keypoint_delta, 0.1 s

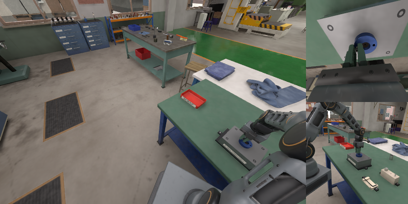R 530 574 251, -1 100 0, 57 1 -82, 9. Base. Camera 684, 0 73 68, 100 0 0

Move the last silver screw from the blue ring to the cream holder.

R500498500505499493495499507 B500500500
